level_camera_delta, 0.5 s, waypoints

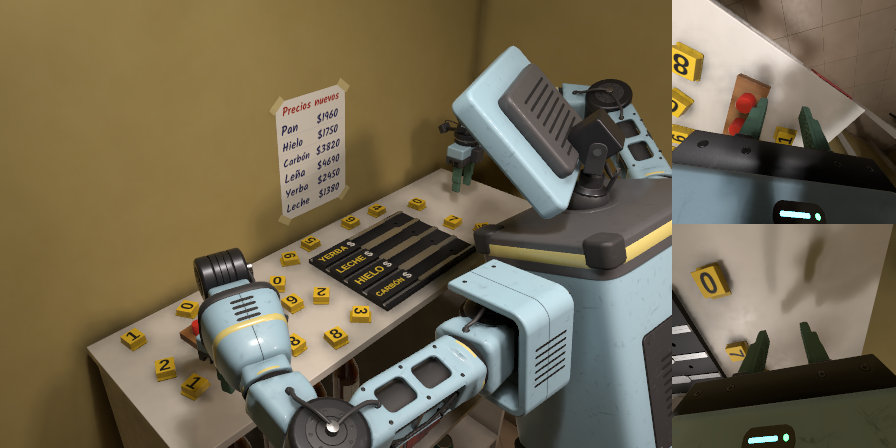R 328 704 1360, -1 100 0, 67 0 74, 44. L -175 711 686, 1 100 0, -46 1 -89, 44. Base. Camera 766, -1 52 85, 100 1 0

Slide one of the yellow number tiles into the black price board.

R500500500 L420509524499505501500 B500500500
